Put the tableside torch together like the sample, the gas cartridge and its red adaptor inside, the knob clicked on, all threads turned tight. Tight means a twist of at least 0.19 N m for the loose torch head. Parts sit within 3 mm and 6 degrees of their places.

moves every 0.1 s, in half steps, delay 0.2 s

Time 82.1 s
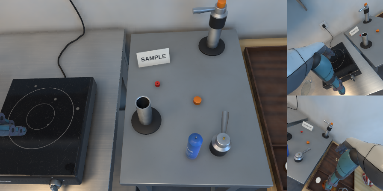C559 R585606296500600500499500600119t521486652i530630654m506630655e693586245 L419610281500600500500500400119t521514652i530370654m506370654e400606155

hold
R485506501t500503501i500497501m500496500 L510504508500496494500t500497501i500503501m500504500
R461514503500498500500t500507501i500493501m500493500 L525512520501490485500t500493501i500507501m500507500
R430526506t500510501i500490501m500490500 L543522535501482475500t500490501i500510501m500510500
R407536508500496500500t500510500i500490500m500490500e427496543 L555530548504476465500t500490500i500510500m500510500
R394542510500496500500t500510500i500491500m500489500e417496546 L565532554506474460500t500490500i500509500m500511500
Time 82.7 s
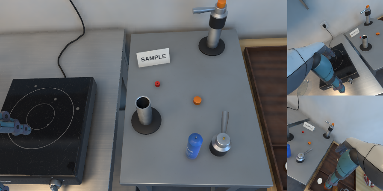C559 R580608297500600500499500600112t521492653i530623655m506625654e690586247 L423611284506600501505500400112t522508653i530377655m506375654e400604155

R392540509500496500500t500510500i500490500m500489500e413500545 L569536555510472457500t500495501i500502500m500502500
R391540507502496501500t500511500i500490500m500489500e409504543 L572534554511472457500t500484501i500509501m500506500
R393540507502496501500t500511500i500490500m500490500e409506539 L574536555515470459500t500498500i500501500m500502500
R393540507502496501500t500511500i500490500m500490500e410508535 L574534555517470459500t500497500i500502500
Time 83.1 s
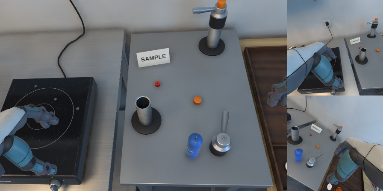C559 R558616299500600499496501600085t521505653i530610655m506611654e674586257 L438618295533594508523500403092t522497654i530385655m506385654e401602158

R393542507501496503500t500502500i500499500m500499500e407512532 L574538555520470458500t500488500i500508500m500506500
R393542507501496503500t501512499i500493499m500495499e407512527 L574536555521470461500t500504499i500499499m499500500
R395542508502496501500t499500500i500498500m500497500e408514524 L574538553523470461500i500497499m500499500
R414534507502496501500t500502500i500496500m500496500e421514518 L570532547523474466500m500497500
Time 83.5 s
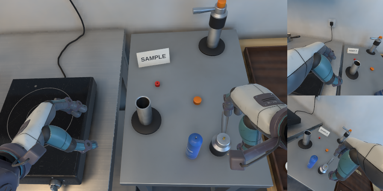C559 R536624300500600500493500600067t522515653i530602655m506602654e655587264 L454625307554580526543500410074t522486654i530393655m506391654e400605160

R441526504t500507500i500494500m500497500e447510510 L560528539521478472500
R463520503t501518498i500488499m500495499 L551524534520480475500
R478512502t500502500i500499500m500499500 L547524530518482479500e502498529
Rt499492500i500506500m500501500 L540524525515486482500
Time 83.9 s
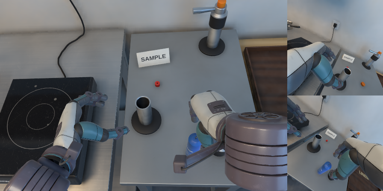C559 R520631302501600500492500600052t522523653i530594655m506597654e638589268 L468631317564562545558500418088t521496653i530388654m506388654e401602164

Rt499489501m500502501 L528516517511490487500
Ri500503500 L514508507
L502500501
hold
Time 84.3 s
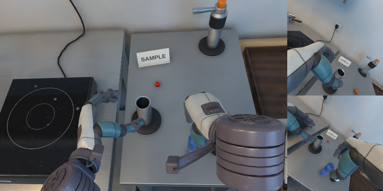C559 R518632302500600500491500600057t521520653i530597654m506597654e636590269 L476634322566550556565500424088t521496653i530388654m506388654e402602170

R500500500
hold
R500506500t500504500i500498500m500498500 L501506503t500496500i500503500m500502500
R502526501t500506500i500495500m500495500 L509526505t500492500i500506500m500506500
R502546501i500495500m500495500 L513550511t500493500i500509500m500509500
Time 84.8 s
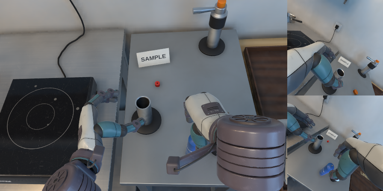C559 R518632302500600500491500600058t521519653i530597655m506597655e636590269 L475634322566550556565501424088t521496653i530388654m506388654e402602170

R501554503t500501500i500499500m500499500 L519572518t500494500i500506500m500505500
R499550502t501507499i500496499m500498499 L522582521t500495500i500506500m500505500
R499530502t501500500i500499500m500499500 L528582523t499500500i500501500m500501500
Rt501506499i500495499m500497499 L528574523t500493500i500505500m500503500
